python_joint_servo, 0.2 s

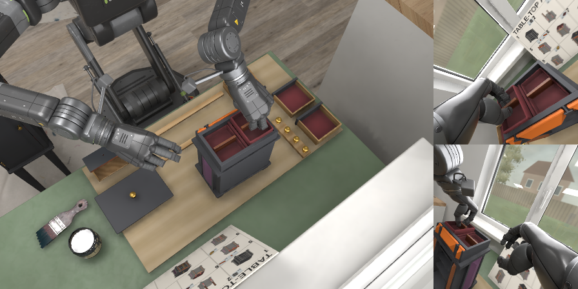R joints 107 58 -99 95 100 -20 15, 619 -192 1088, 35 50 -79, 80 29 53, 24, tips 15 27 124, 24 67 125, 6 67 125, -10 40 66, -22 39 60. L joints 117 4 -111 61 81 -70 54, 653 25 1050, 4 20 -98, -100 3 -3, 1, tips 16 -39 124, 24 -55 126, 6 -55 125, -11 -43 56, -21 -40 52. Torso joints 255. Base. Camera 967 -324 1887, -34 26 -90, 59 81 1
right.servo_j([1.872, 1.015, -1.721, 1.652, 1.739, -0.352, 0.265])
right.gripper.move(0.024)
right.move_thumb(0.015, 0.027, 0.124)
right.move_index(0.024, 0.067, 0.125)
right.move_middle(0.006, 0.067, 0.125)
right.move_ring(-0.010, 0.040, 0.066)
right.move_little(-0.022, 0.039, 0.060)
left.servo_j([2.051, 0.078, -1.942, 1.070, 1.415, -1.221, 0.949])
left.gripper.move(0.001)
left.move_thumb(0.016, -0.039, 0.124)
left.move_index(0.024, -0.055, 0.126)
left.move_middle(0.006, -0.055, 0.125)
left.move_ring(-0.011, -0.043, 0.056)
left.move_little(-0.021, -0.040, 0.052)
torso.move(0.255)
base.move(0.000, 0.000, 0.000)

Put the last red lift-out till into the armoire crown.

right.servo_j([1.871, 1.015, -1.721, 1.651, 1.740, -0.353, 0.264])
right.gripper.move(0.025)
left.servo_j([2.038, 0.077, -1.947, 1.077, 1.405, -1.215, 0.963])
left.gripper.move(0.000)
left.move_thumb(0.018, -0.050, 0.120)
left.move_index(0.022, -0.048, 0.124)
left.move_middle(0.005, -0.049, 0.122)
left.move_little(-0.021, -0.041, 0.052)
